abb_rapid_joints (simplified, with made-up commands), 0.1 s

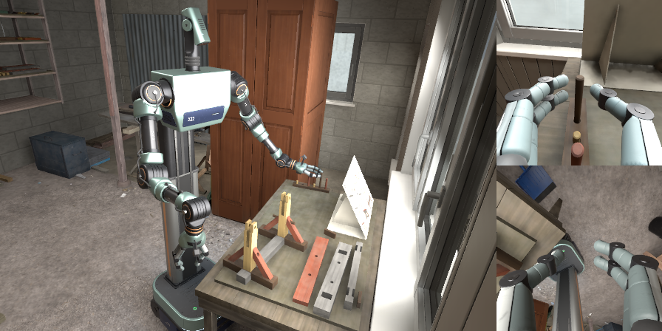R joints 22 16 75 11 -105 110, 492 -371 150, -15 -6 -99, -41 -91 12, 38, tips 0 -28 145, 12 27 147, -12 27 146. L joints -25 40 54 -137 -37 -78, 356 667 116, 90 39 -21, 40 -92 0, 28, tips 0 23 146, 12 -22 147, -12 -22 147. Torso joints 879. Base. Camera 1243 -876 915, -63 66 -40, 72 70 3
T_ROB_R: MoveAbsJ [21.6,16.2,74.8,11.1,-105.3,109.6], v10, fine, tool0;
T_ROB_R: g_MoveTo 38.3;
T_ROB_R: Set_thumb [0.0,-28.3,145.2];
T_ROB_R: Set_index [11.5,27.1,146.6];
T_ROB_R: Set_middle [-11.5,27.1,146.3];
T_ROB_L: MoveAbsJ [-24.6,39.6,54.2,-136.7,-37.4,-78.2], v10, fine, tool0;
T_ROB_L: g_MoveTo 27.9;
T_ROB_L: Set_thumb [0.0,23.0,145.5];
T_ROB_L: Set_index [11.5,-22.1,146.6];
T_ROB_L: Set_middle [-11.5,-22.0,146.5];
Set_torso [878.7];
Set_base [0.0,0.0,0.0];

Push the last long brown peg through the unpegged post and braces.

T_ROB_R: g_MoveTo 39.1;
T_ROB_R: Set_thumb [0.0,-28.9,145.1];
T_ROB_R: Set_index [11.5,28.0,146.5];
T_ROB_R: Set_middle [-11.5,27.7,146.2];
T_ROB_L: MoveAbsJ [-23.4,39.5,53.3,-137.8,-37.0,-77.5], v60, fine, tool0;
T_ROB_L: g_MoveTo 19.2;
T_ROB_L: Set_thumb [0.0,18.1,145.5];
T_ROB_L: Set_index [11.5,-17.1,146.6];
T_ROB_L: Set_middle [-11.5,-17.1,146.5];
Set_base [0.1,-0.1,0.0];
